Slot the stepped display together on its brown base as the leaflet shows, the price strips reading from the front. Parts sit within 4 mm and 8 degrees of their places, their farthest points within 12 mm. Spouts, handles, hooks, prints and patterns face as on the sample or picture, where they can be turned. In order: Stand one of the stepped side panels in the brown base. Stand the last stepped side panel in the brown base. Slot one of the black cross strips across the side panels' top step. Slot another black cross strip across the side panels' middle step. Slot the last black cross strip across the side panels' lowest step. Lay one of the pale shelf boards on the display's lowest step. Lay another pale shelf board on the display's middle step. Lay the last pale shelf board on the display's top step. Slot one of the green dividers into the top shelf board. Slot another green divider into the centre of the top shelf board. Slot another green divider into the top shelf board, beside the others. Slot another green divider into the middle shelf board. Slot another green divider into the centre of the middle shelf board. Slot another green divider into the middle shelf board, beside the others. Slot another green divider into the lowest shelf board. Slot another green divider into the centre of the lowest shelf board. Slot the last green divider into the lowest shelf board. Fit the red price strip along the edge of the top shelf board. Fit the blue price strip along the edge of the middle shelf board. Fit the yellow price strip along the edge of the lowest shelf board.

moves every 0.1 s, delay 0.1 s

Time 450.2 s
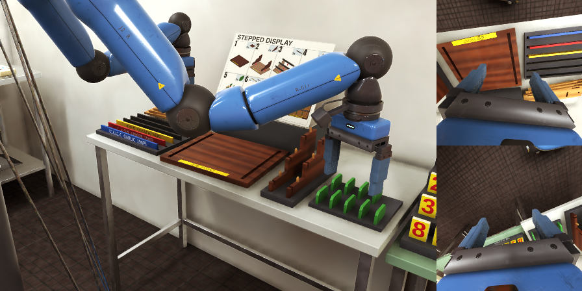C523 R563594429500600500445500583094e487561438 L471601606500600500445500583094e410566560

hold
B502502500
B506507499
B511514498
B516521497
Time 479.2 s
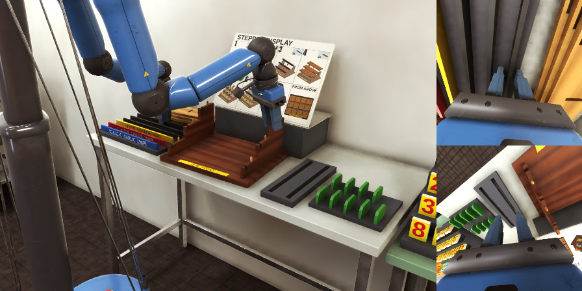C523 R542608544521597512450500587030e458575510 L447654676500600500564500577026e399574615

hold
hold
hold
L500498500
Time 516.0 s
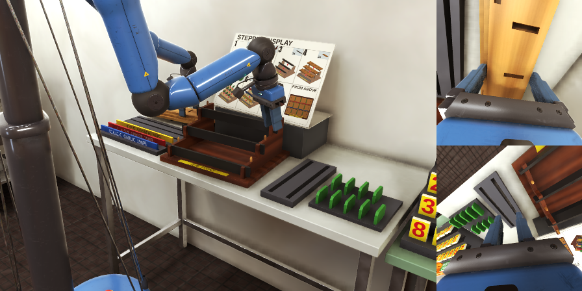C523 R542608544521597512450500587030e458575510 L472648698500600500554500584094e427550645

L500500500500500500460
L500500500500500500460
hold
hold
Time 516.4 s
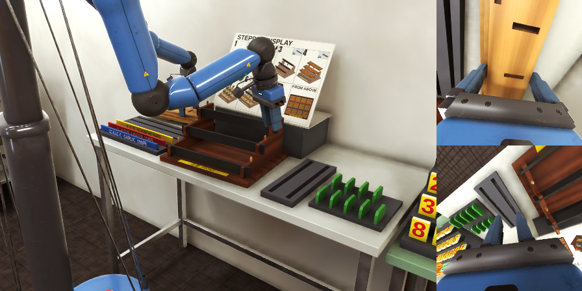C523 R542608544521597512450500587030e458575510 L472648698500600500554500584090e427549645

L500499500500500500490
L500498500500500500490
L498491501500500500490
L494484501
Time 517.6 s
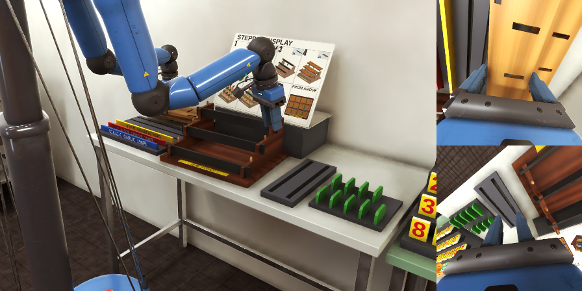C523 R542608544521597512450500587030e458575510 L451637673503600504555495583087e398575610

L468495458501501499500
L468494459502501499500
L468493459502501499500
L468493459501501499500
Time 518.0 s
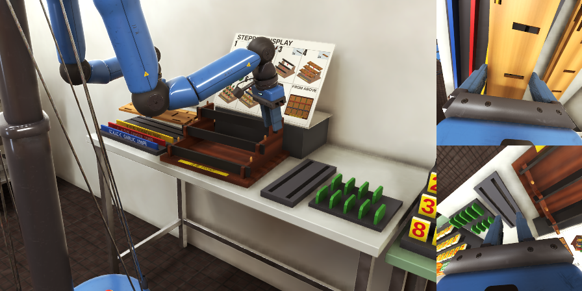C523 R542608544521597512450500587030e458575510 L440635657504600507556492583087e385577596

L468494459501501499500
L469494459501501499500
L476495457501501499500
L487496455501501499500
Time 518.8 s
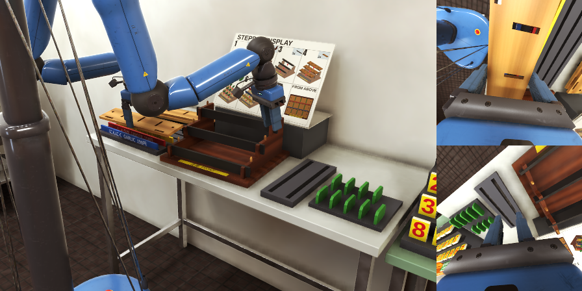C523 R542608544521597512450500587030e458575510 L432631619507599510557488581087e354571581

L544502467
L544501467
L543501466
L543501466
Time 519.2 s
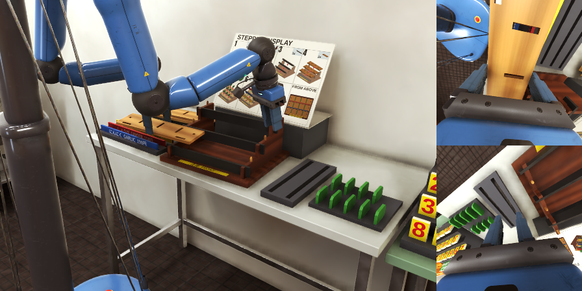C523 R542608544521597512450500587030e458575510 L452632606507599510557488581087e366575593

L543501467
L544501467500500500500
L544501467
L543500467
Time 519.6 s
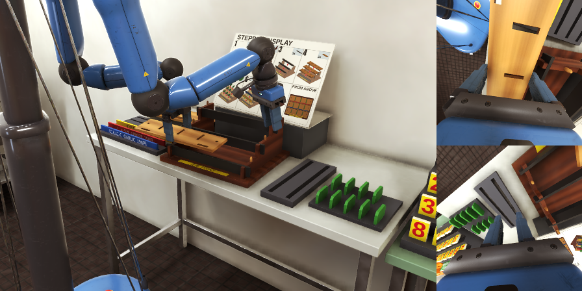C523 R542608544521597512450500587030e458575510 L473634590506599511557488581087e390577594

L539500469
L535500472
L530501479
L524502487
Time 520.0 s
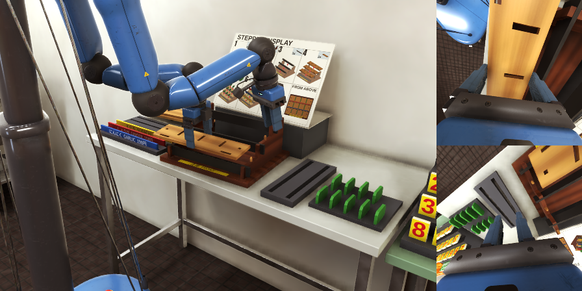C523 R542608544521597512450500587030e458575510 L489634579506599510557488581087e408574590

L517504495
L510506503
L506505507
L503503505
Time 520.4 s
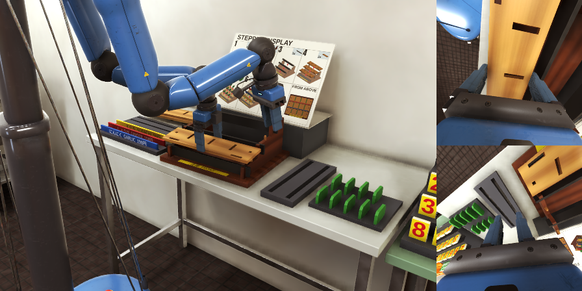C523 R542608544521597512450500587030e458575510 L495637579506599510557488581087e413573589

L502501502
hold
hold
L499500500
L499502501
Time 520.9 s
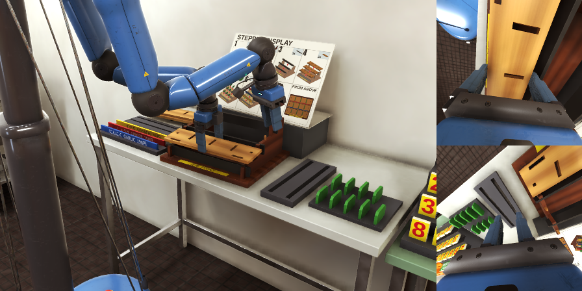C523 R542608544521597512450500587030e458575510 L496637580507599510557488581087e413572589

L500504502
L500505501
L501505500
L501505500
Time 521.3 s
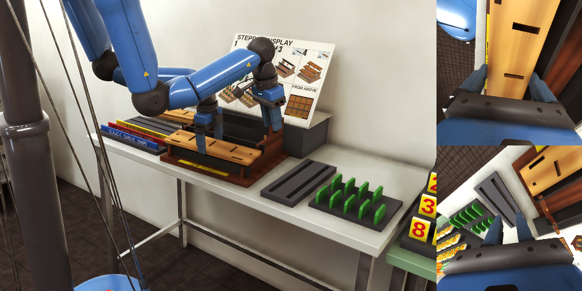C523 R542608544521597512450500587030e458575510 L495639580507599510557488581087e414572589

L500505500
hold
hold
hold
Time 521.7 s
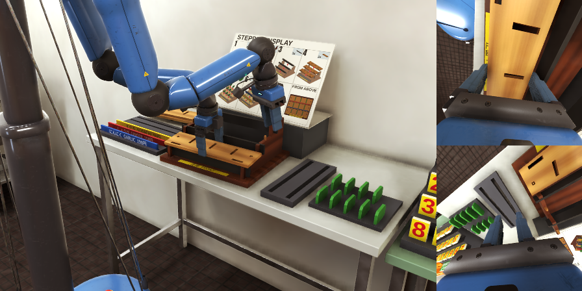C523 R542608544521597512450500587030e458575510 L496641580507599510558488581087e414572589

L499500500500500500510
L499500500500500500504
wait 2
L500499500
hold
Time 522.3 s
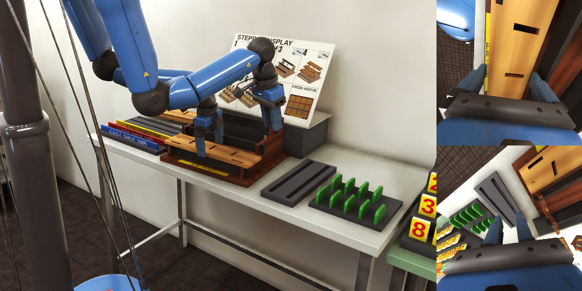C523 R542608544521597512450500587030e458575510 L496641580507599510558488581091e414572589

hold
L499499499
L499497499
L498492499
L497488501500500500460
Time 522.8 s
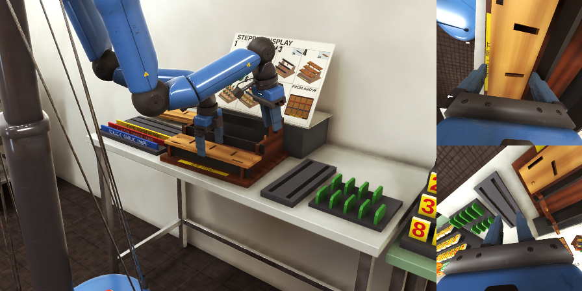C523 R542608544521597512450500587030e458575510 L495640580507599510557488581091e413572589

L490491507499500501460
L483496514497500502460
L478498518497500502469
L476499520497500503500
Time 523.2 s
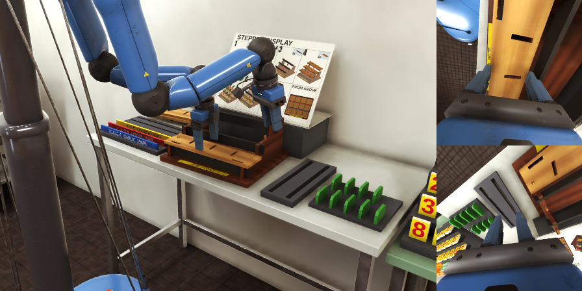C523 R542608544521597512450500587030e458575510 L491637583506600508558490581067e409574591

L476499520497500503500
L476499519496500503500
L479502516497500502500
L483506513498500502500
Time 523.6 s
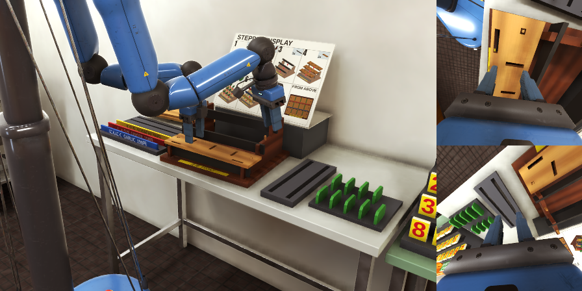C523 R542608544521597512450500587030e458575510 L479636592501600501558498582050e397576594

L490510508
L496512503
L500512501
L501511500
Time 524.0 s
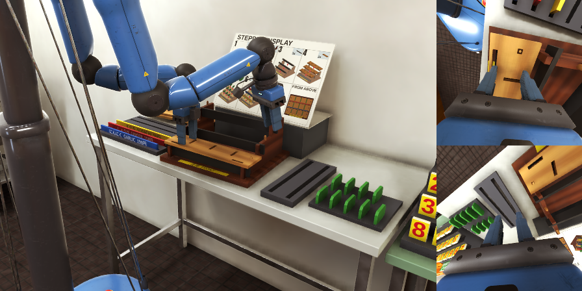C523 R542608544521597512450500587030e458575510 L475641594500600500558500581050e396577595

hold
L499509500
hold
hold
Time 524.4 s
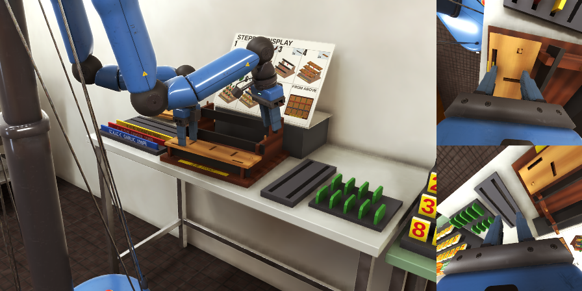C523 R541608544521597512450500587030e458575510 L475641594500600500558500581050e396576595

L499499500
L500488500
L501474500
L498467501
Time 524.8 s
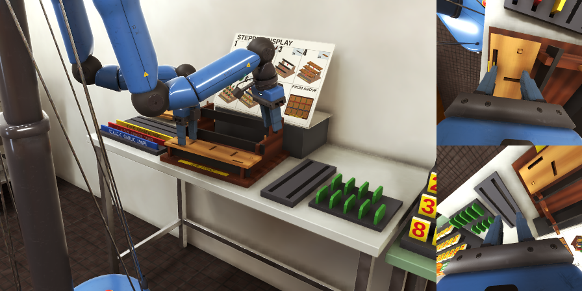C523 R542608544521597512450500587030e458575510 L475639594500600500558500581050e395577595

L490474507
L482485516500499500500
L475496529
L474501540500499500500
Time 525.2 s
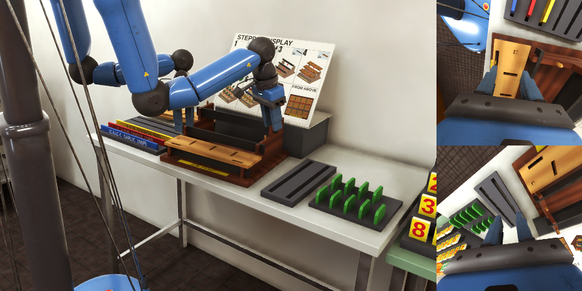C523 R542608544521597512450500587030e458575510 L471628598500600500557500582050e391577595

L479504548500499500500
L487506552500499500540
L496508554500499501540
L503508554501499501540
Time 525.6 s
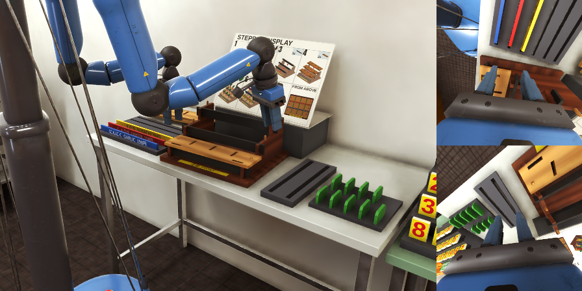C523 R542608544521597512450500587030e458575510 L461630620500600499556501583050e386577596

L506508554501499500540
L507508555501499500537
L507508555
L508508555
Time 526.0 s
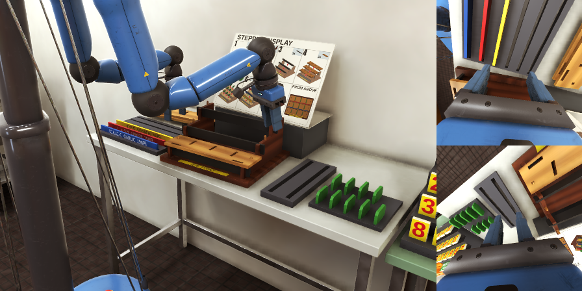C523 R542608544521597512450500587030e458575510 L462634644500600499555501584090e396576603

L508507555
L508507555
L508507554501499500500
L508507554
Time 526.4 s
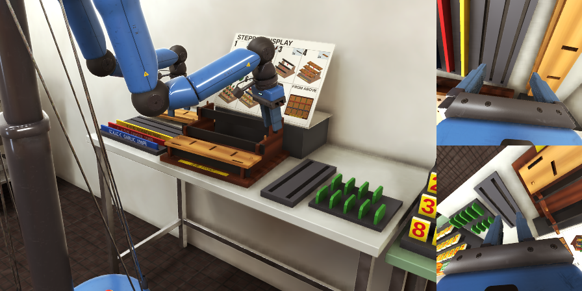C523 R542608544521597512450500587030e458575510 L464637665500600499555501584094e404573613

L507507552
L506507549
L506506541501499499500
L505506531
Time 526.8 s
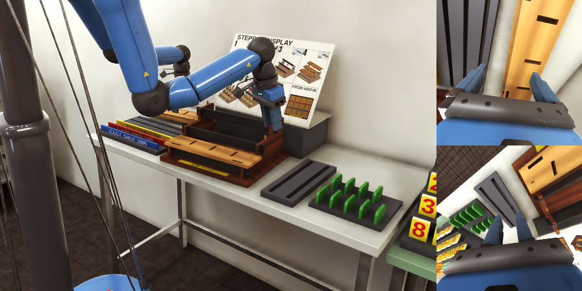C523 R542608544521597512450500587030e458575510 L466641688500600500554501584094e414565630

L503508519
L501509509
L501508503
L500505500
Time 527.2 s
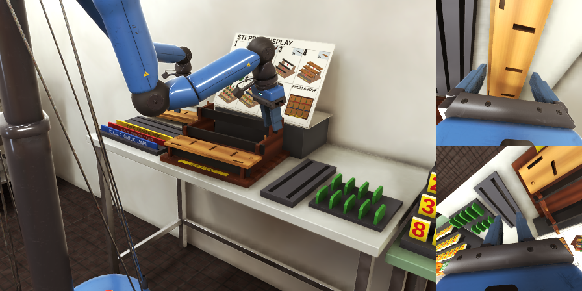C523 R542608544521597512450500587030e458575510 L467644698500600500553500585094e420558639

L500502500500500500500
hold
hold
hold
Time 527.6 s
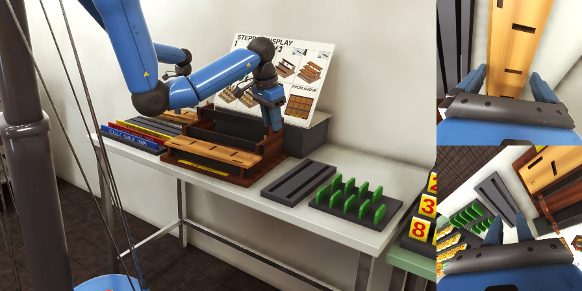C523 R542608544521597512450500587030e458575510 L467646698500600500553500585094e420556640

L500505499
L500510499
L500511500
L500509500
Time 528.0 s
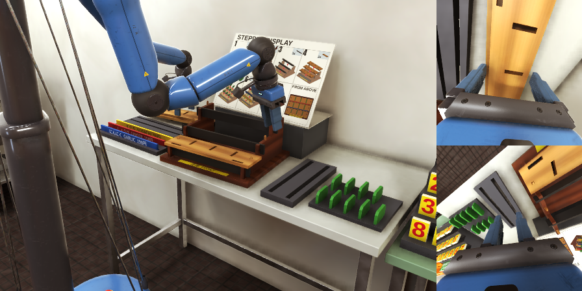C523 R542608544521597512450500587030e458575510 L467649698500600500553500585094e422554642

L500505500
hold
hold
L499499500500500500460
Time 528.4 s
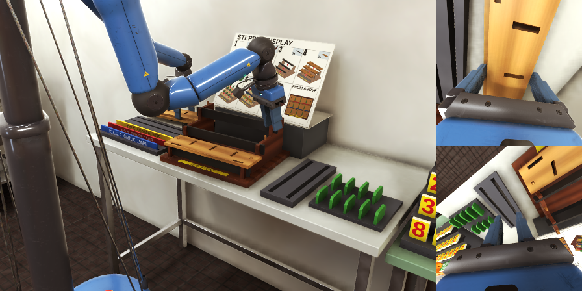C523 R542608544521597512450500587030e458575510 L467651698500600500553500585094e423553643

L499500500500500500460
L500500500500500500460
L500499500500500500460
L500498500500500500490
